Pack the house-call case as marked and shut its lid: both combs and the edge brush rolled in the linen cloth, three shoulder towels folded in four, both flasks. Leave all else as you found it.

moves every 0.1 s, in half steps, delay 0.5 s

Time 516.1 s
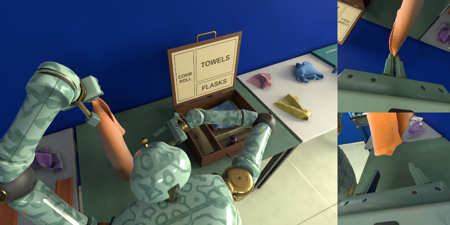C549 R478692372416538462456493590076e596669378 L435602356490578562408516465004e398611296

R479494519496470499500
R478496511496472499496
R475498506498474500500
R467500501498474500496
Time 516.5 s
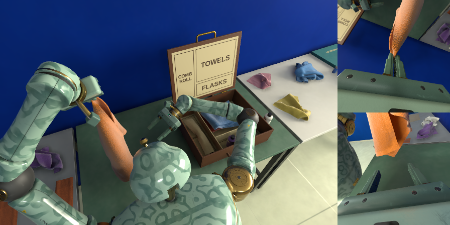C549 R472689382427536441436497577071e581671386 L435602356490578562408516465004e398611296

R460500496498474500500
R453500492498474500496
R447500488500474500500
R444502483500474502496
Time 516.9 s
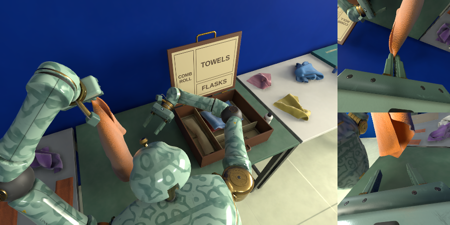C549 R468688387442534426421500562064e564671391 L435602356490578562408516465004e398611296

R444504481500476502500
R445508479500476500500
R454508481500480500500
R470500485500490500500e398508439
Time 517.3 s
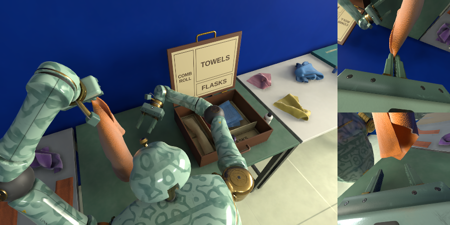C549 R459688386458532415411501545056e545670392 L435602356490578562408516465004e398611296

R487496492e451506466
R498498498500500500497
hold
hold
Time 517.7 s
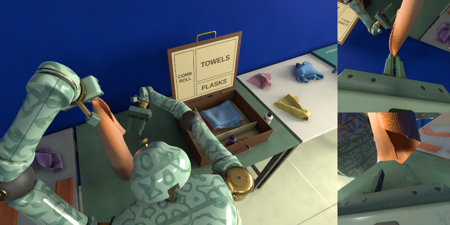C549 R447689382474531409404500528052e518669385 L435602356490578562408516465004e398611296

hold
hold
hold
hold
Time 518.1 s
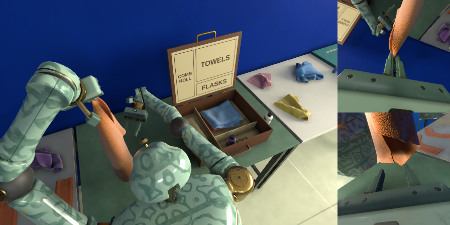C549 R444689381476531408403500525049e505671377 L435602356490578562408516465004e398611296

hold
hold
hold
hold
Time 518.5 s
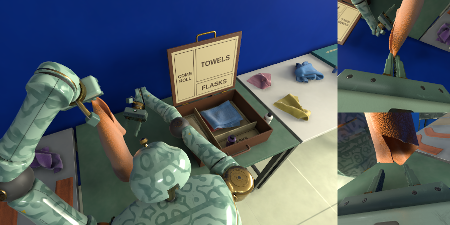C549 R444689381476531408403500525049e505671377 L435602356490578562408517465004e398611296

hold
hold
hold
hold
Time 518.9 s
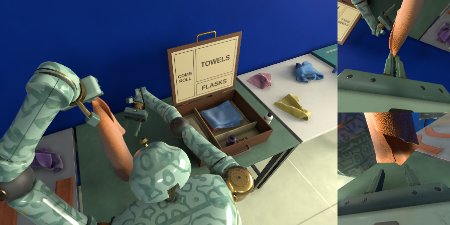C549 R444689381476531408403500525049e505671377 L435602356490578562408517465004e398611296

hold
hold
hold
hold
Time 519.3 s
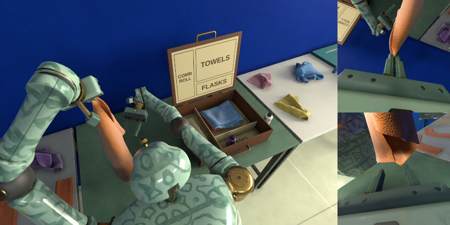C549 R444689381476531408403500525049e505671377 L435602356490578562408517465004e398611296

hold
R505504493e532494525
R504502485498502500500e566492543
R502496476498508502500e580498547
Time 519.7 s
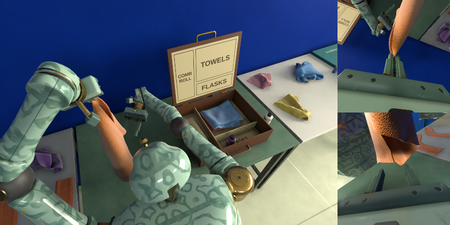C549 R444689381476531408403500525049e505671377 L435602356490578562408517465004e398611296

R501494470498510502500
R501496468498510502500
R499500467496510501500
R498500471496508501500
R498502473498506502497
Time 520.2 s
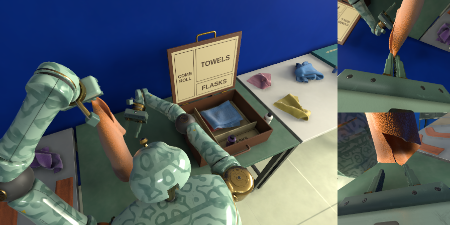C549 R445690379475530408403501526049e511670381 L435602356490578562408517465004e398611296

R498502473
R496504475
R494506477
R494508477
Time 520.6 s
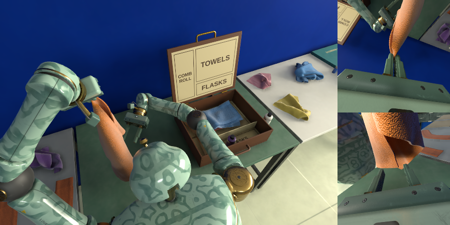C549 R445690372469528409405500533049e524672387 L435602356490578562408517465004e398611296

R492508476
R489508478
R491508482
R494506489
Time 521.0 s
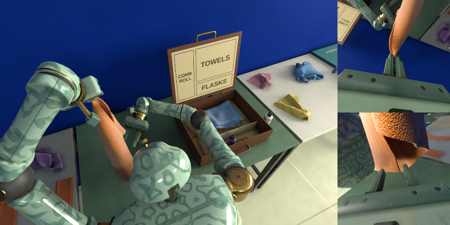C549 R444691367467528410406500534046e528674389 L435602356490578562408517465004e398611296

hold
hold
R500500498
hold
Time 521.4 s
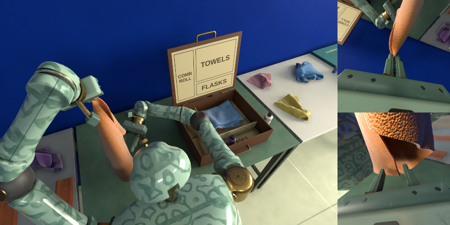C549 R441693362467528410406500534046e528675389 L435602356490578562408517465004e398611296

R500498498500500500476
R501498496
R499500494500500500471
R499502494
R497502491
hold
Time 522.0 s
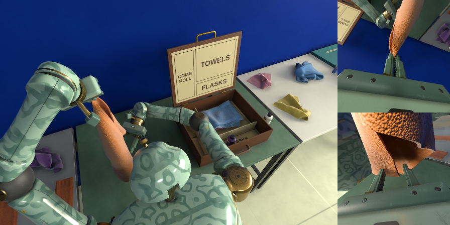C549 R441694362467528410406500534046e528676388 L435602356490578562408517465004e398611296

hold
hold
hold
hold
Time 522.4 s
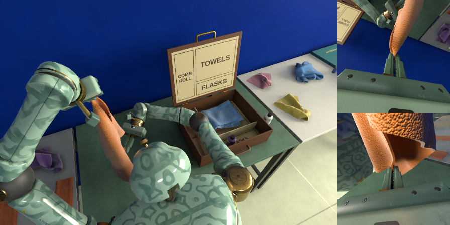C549 R441694361467528410406500534003e528677388 L435602356490578562408517465004e398611296

hold
hold
hold
hold
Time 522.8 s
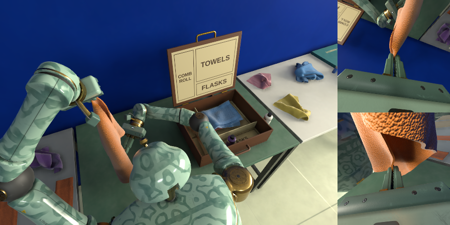C549 R440694360467527410406500534003e528677388 L435602356490578562408517465004e398611296

hold
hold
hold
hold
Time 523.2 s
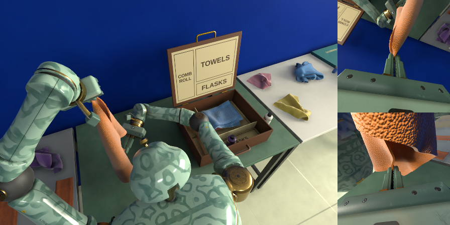C549 R440694360467528410406500534003e528677388 L435602356490578562408517465004e398611296

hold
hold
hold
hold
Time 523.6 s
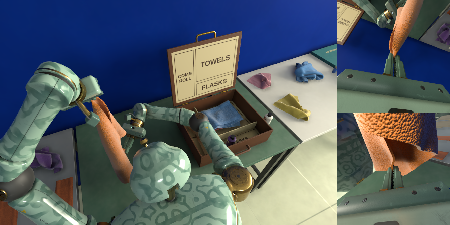C549 R440694360467528410406500534003e528677388 L435602356490578562408517465004e398611296

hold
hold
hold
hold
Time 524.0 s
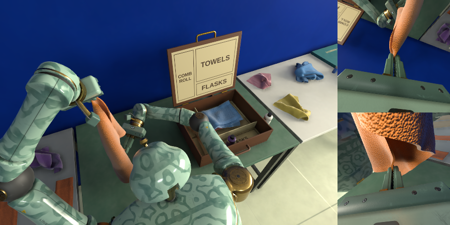C549 R440694360467528410406500534003e528677388 L435602356490578562408517465004e398611296

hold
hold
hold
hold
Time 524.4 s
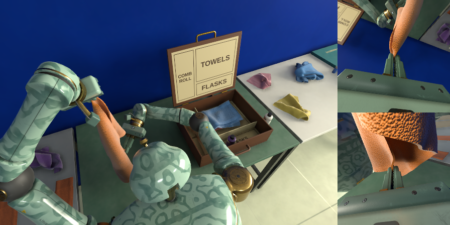C549 R440694360467528410406500534003e528677388 L435602356490578562408517465004e398611296

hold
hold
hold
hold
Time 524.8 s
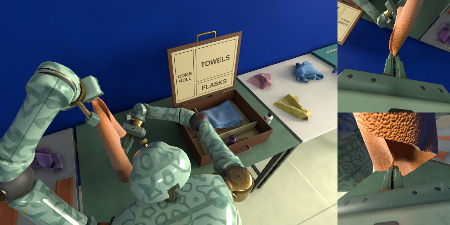C549 R440694360467528410406500534003e528677388 L435602356490578562408517465004e398611296

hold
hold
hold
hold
R506498499502504498500 L498502498498496498500
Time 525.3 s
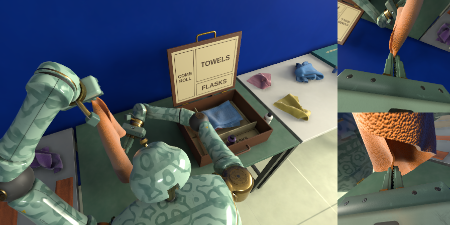C549 R440694360467528410406500534003e528677388 L435602356490578562408517465004e398611296

R512496502506508499500 L492504497499492494500
R521492505508514499500 L489508494500486488500
R525490508511518498500 L485510494501480484500
R527490508513520496500e565474512 L483512493501480484500
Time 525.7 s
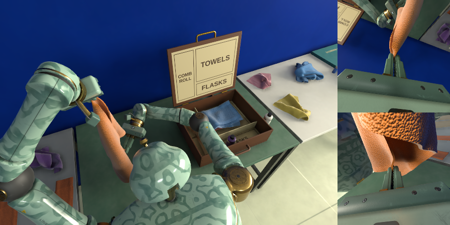C549 R440694360467528410406500534003e528677388 L435602356490578562408517465004e398611296

R529488509513520496500 L483512493501480484500
R527486508513520496500 L483514493501478484500
R529486511513520496500 L483512493501478484500
R529486509513520496500 L483514491501480484500
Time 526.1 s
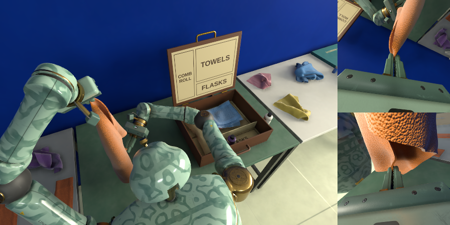C549 R443693361460532414409499542003e533676390 L433603356490579561412522457004e397611294

R527484508512520498500 L481514491501480482500
R527482510512520498500 L481516493501478482500
R529482511511520496500 L483516493501478484500
R529480511513520494500 L483516493501480484500
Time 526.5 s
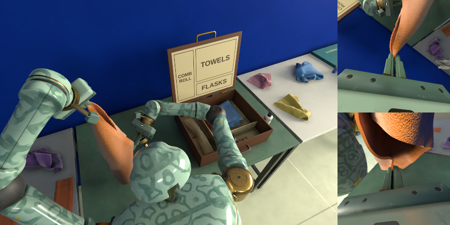C549 R449691363449541425416497555003e547670392 L429607355490579560424533444004e393613291

R529480511515518494500 L483516493501480484500
R528480513515520492500 L481518493501480484500
R530480513515520492500 L481518493500480486500
R530476513517518493500 L481520493500480486500
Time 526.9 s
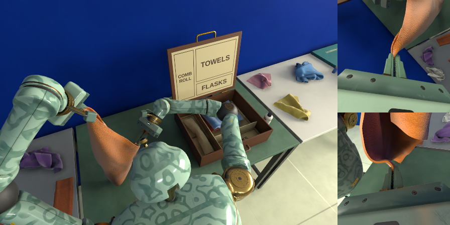C549 R455688365439549437426493567003e558665392 L425610353491580559438542434004e389615288

R530474513518518491500 L481520493500482486500e483518495
R530472513518518491500e532448475 L481522493498482486500e480522501
R532472513518520491500 L481522493498480486500e483518495
R532468513518520491500 L481522491500480486500
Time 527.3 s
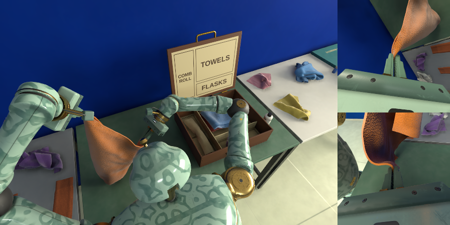C549 R461684368434558452436489576003e568657389 L421614352492581558454549426004e386617285

R530466513516520490500 L481522491500480486500
R528466513516518490500 L481522493500482486500
R528466513518518491500 L481524493500482486500
R529464511518520491500 L483524493498480486500e483520491
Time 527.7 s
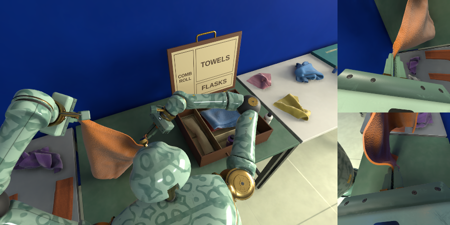C549 R468678371432567470446482582003e576648384 L417619351492582557470553420004e382621283

R527462510518518491500 L483524493498480486500e484522499
R527460510518516487500 L483524493498482488500
R525460510519512485500e499472482 L485524494498484489500
R525458508521510485500e492480489 L485524492498484489500
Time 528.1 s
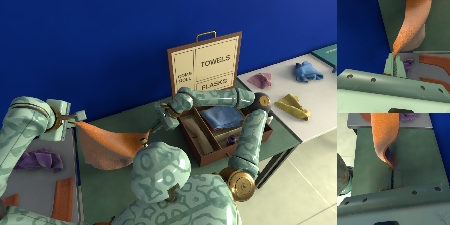C549 R474671374434574488456475587003e582639378 L413624350493582556487555418004e378624280

R525454508521510485500e490478488 L485526492500484488500
R523450508521510483500e486472488 L483526491500484488500
R521450505519510483500e480470487 L485526492498484489500
R521448507521510483500e480470485 L485528494498484489500
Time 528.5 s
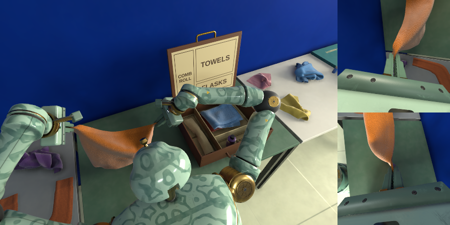C549 R480663377440580506465467588003e584631372 L409630349493584554504555416004e374629278

R521446507521510485500e480470483 L487528494498486489500
R515454504516508486500e482476487 L489522494498488489500
R510466502512506490500e483486495 L493514495499490494500
R506482501 L496508497
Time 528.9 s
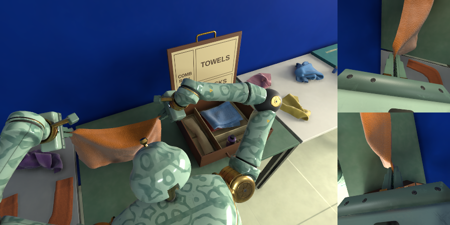C549 R485653379451584522467458585003e583626370 L405636347494585553519553417004e372633275

hold
hold
hold
hold
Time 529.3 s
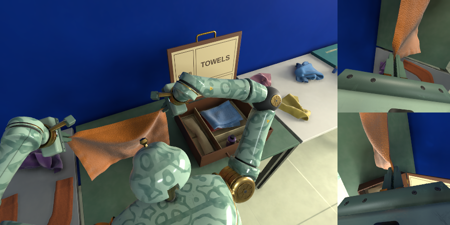C549 R489643380461585536467451581003e579620366 L403641346495586551531550419004e370636273

hold
hold
hold
hold
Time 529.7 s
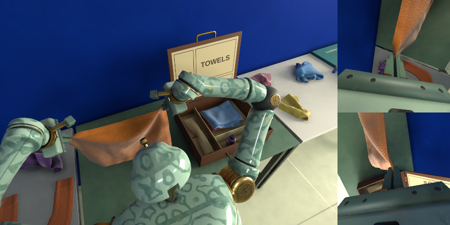C549 R489642381463585537467450580003e578619366 L403642346495586551532550419004e369637272

hold
hold
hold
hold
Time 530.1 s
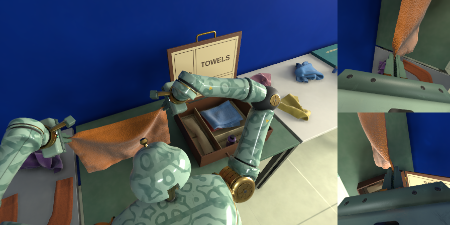C549 R489642381463585537467450580003e578619366 L403642346495586551532550419004e369637272

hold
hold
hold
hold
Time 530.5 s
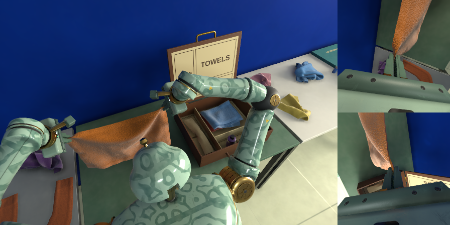C549 R489642381463585537467450580003e578619366 L403642346495586551532550419004e369637272

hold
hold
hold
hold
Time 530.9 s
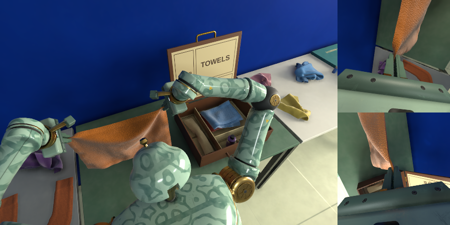C549 R489642381463585537467450580003e578619366 L403642346495586551532550419004e369637272

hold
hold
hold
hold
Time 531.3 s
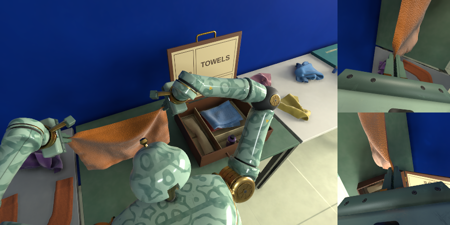C549 R489642381463585537467450580003e578619366 L403642346495586551532550419004e369637272

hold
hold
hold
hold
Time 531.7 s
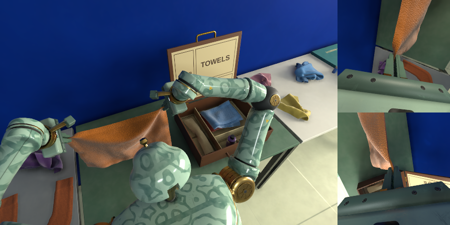C549 R489642381463585537467450580003e578619366 L403642346495586551532550419004e369637272

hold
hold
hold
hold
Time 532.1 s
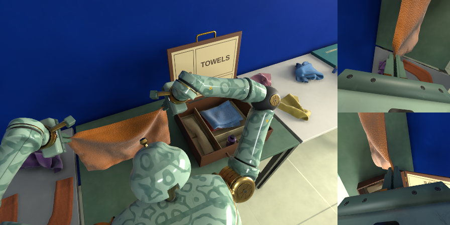C549 R489642381463585537467450580003e578619366 L403642346495586551532550419004e369637272

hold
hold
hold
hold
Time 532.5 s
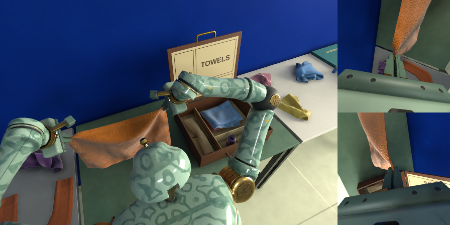C549 R489642381463585537467450580003e578619366 L403642346495586551532550419004e369637272

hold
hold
R503502494 L501502494
R506504489e501508506 L504504486498500498500
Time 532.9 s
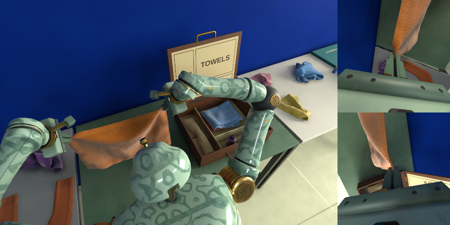C549 R489642381463585537467450580003e578619366 L403642346495586551532550419004e369637272

R509508483498500500500e502512511 L505508481496500497500
R511510480494500497500e502510511 L505510479494498497500
R512512478494500497500e503510509 L508512477494500497500e495510495
R511512480494500497500e503512509 L508512477494500497500e494514499
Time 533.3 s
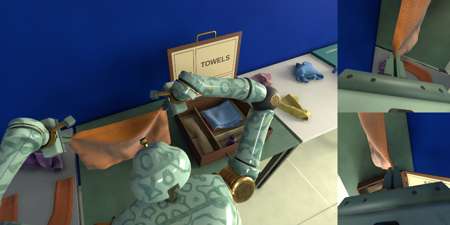C549 R489642381463585537467450581003e578619366 L403642346495586551532550419004e369637272

R511512482494500497500e502512511 L505514479494500497500
R509512481494500497500e500510510 L505512481494500499500
R509512481e500512510 L507510481494500499500
R508512485496500499500e500514510 L507512483494500497500
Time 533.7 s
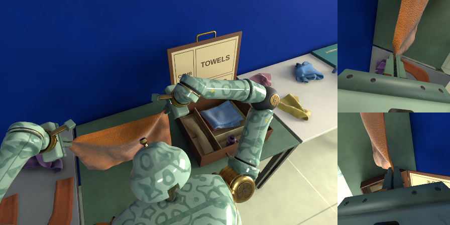C549 R491644377464586535467453582003e578621368 L404644342496587549533547418004e369638270

R508514487494500497500e498512510 L504514485494500497500e500500486
R506512489494500497500e496512510 L502512486e501496480
R506512489 L502512486496500497500e503494478
R506514489496500499500 L504514488494500497500e503496482
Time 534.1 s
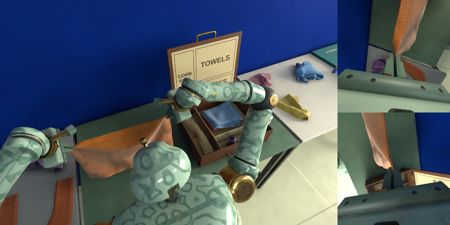C549 R493647373465588532466456583003e578624370 L405647338497589545533544416004e368640269

R506514491494500499500 L504514490e503496484
R505514493494500497500 L504512490496500499500e502498486
R506514491496500497500 L502512490496500499500e502498486
R506514491496500497500 L502514490496500499500e502500490
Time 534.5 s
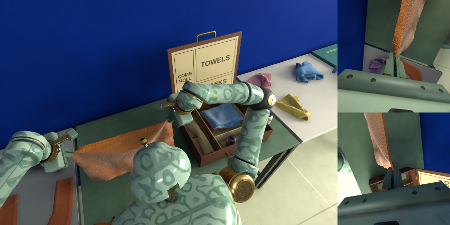C549 R495650371466589529466459585003e578626372 L406650335499590543534541415004e368640266

R503512492496500499500 L501514492496500499500e499502492
R503514494496500499500 L503514494496500497500
R502514498496500499500 L501512496496500497500
R500512500 L500512500496500499500
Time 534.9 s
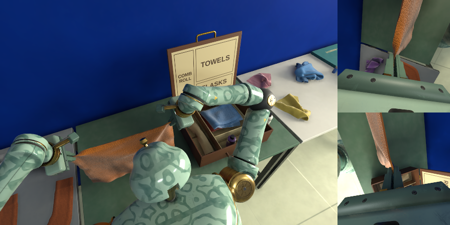C549 R496653369467591526465463586003e579628373 L406653333500592540534537414004e368639262

R497512504498500498500 L499512504
R497512508498500498500 L497512508498500500500e494510511
R494510513498500500500 L494512513498500498500e493514517
R493510517498500500500 L493512517e495510517
